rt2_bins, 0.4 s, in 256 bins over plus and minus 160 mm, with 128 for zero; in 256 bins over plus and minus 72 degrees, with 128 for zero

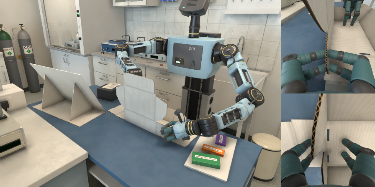R 475 -92 897, 0 0 -100, -3 100 0, 66, tips 18 -43 131, 19 40 131, -19 42 131, -19 -40 131. L 544 147 908, 15 -88 -45, -99 -14 -5, 0, tips 18 5 107, 19 -8 107, -19 -7 109, -19 7 110. Base. Camera 1176 581 1407, -69 -62 -38, -67 74 1

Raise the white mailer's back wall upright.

0 126 127 136 128 128 127 91 128 128 128 128 130 128 128 129 128 128 127 128 128 128 128 128 128 128 255 128 129 129 128 127 129 128 127 129 128 129 129 128 128 128
